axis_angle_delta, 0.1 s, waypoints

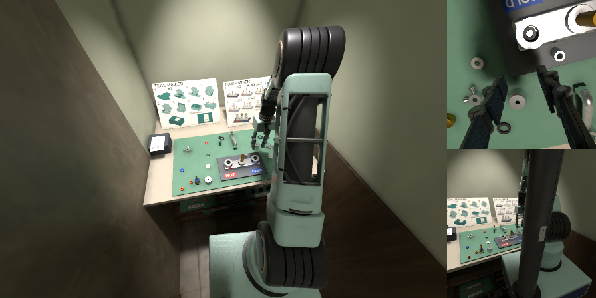R 536 -104 113, 0 0 -100, -12 99 0, 46. Base. Camera -2 129 712, 66 -5 -75, -8 -100 0

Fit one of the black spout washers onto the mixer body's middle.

position: 4.4 -1.6 0.2; rotation: 0.55 -0.79 0.27 0.1
